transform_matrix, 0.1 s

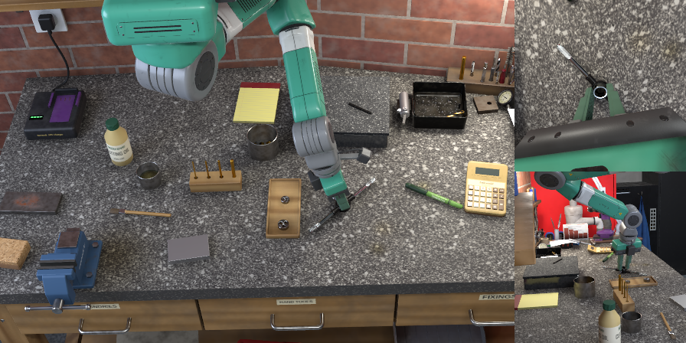R 299 41 28, 26 6 -96, 22 -97 -1, 24. Base. Camera 248 -1108 1372, -8 68 -73, 100 3 -8
matrix: 0.940 0.225 0.256 0.299 0.216 -0.974 0.064 0.041 0.264 -0.005 -0.965 0.028; gripper: 0.024
base: 0.000 0.000 0.000

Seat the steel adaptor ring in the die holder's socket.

matrix: 0.962 0.224 0.156 0.301 0.220 -0.975 0.042 0.041 0.162 -0.006 -0.987 0.027; gripper: 0.007
